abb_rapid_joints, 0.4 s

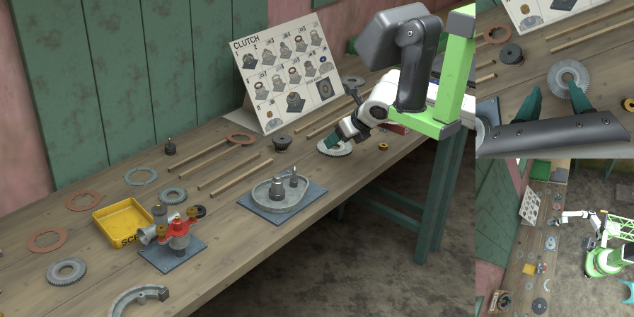R joints 76 61 -86 105 -138 66 32, 872 -151 879, 64 -5 -77, -7 -100 0, 53. Torso joints 408. Base. Camera 22 853 1625, 67 -52 -53, -62 -79 -2
MoveAbsJ [76.4,61.0,-86.5,105.5,-137.8,65.9,32.3], vmax, fine, tool0;
g_MoveTo 53.2;
Set_torso [407.6];
Set_base [0.0,0.0,0.0];

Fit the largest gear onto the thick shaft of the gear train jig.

MoveAbsJ [73.3,61.5,-85.9,100.7,-136.3,65.9,31.0], vmax, fine, tool0;
